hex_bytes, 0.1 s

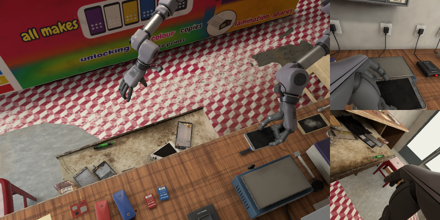R -118 1117 798, 0 100 0, -73 0 -68, 96, tips 15 -12 123, 26 105 124, 5 106 125, -16 106 122, -40 102 103. L 390 927 472, -58 78 -25, -47 -6 88, 37, tips 13 -10 124, 23 -79 126, 5 -45 63, -12 -43 55, -28 -40 51. Base. Camera 1220, 1 85 53, 100 -2 0

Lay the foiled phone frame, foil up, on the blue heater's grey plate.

80080080080080080000080080080080080080080080080080080080080080080081477A818800800800C4C800800800800800800800800800800800800800800800800800800
